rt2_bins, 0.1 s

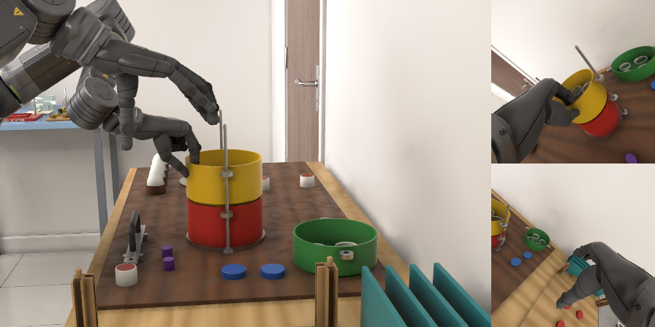R 469 -261 302, 25 5 -97, 95 17 26, 96, tips 15 -12 123, 21 106 124, 4 106 125, -13 107 122, -28 104 102. L 492 65 161, 35 17 -92, -84 -39 -38, 0, tips 15 -41 123, 23 -52 125, 6 -53 125, -10 -43 56, -22 -41 51. Base. Camera 496 -1108 456, 9 97 -24, 100 -9 -2

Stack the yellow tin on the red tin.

0 128 128 128 128 128 128 0 128 128 128 128 128 128 128 128 128 128 128 128 128 128 128 128 128 126 128 128 128 255 128 128 128 128 128 128 128 128 128 128 128 128 128 128 128 128 128 128
